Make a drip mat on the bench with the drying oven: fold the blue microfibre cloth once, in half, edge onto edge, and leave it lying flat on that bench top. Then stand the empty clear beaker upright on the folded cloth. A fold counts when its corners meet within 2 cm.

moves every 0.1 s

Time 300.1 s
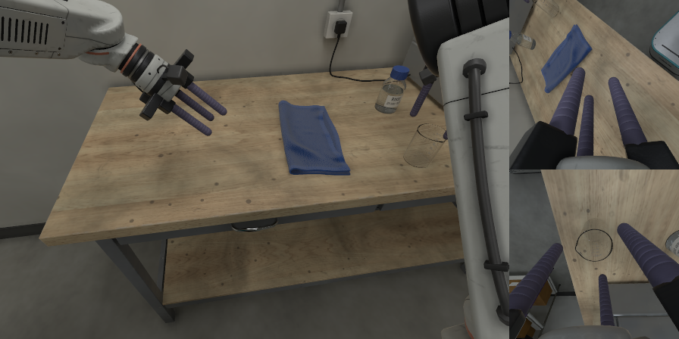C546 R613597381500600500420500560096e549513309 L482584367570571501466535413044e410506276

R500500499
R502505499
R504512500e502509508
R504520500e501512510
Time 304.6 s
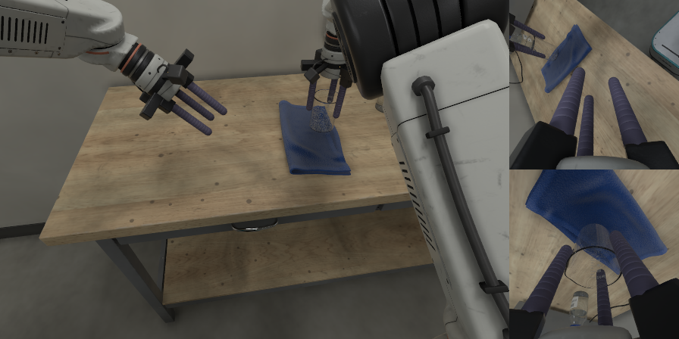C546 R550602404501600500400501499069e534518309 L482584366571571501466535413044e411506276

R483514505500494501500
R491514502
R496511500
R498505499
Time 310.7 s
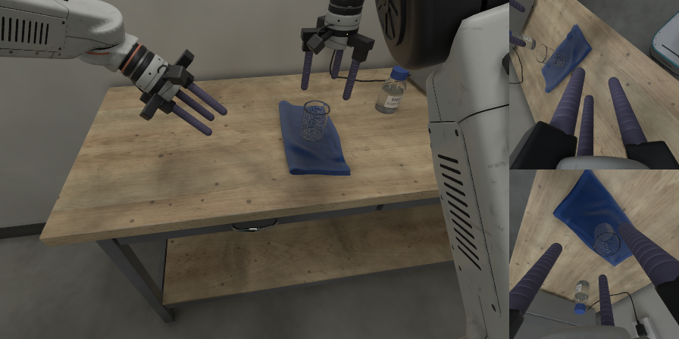C546 R546581395500600500400500494098e535506297 L482584367571571501466535413044e411506276

done
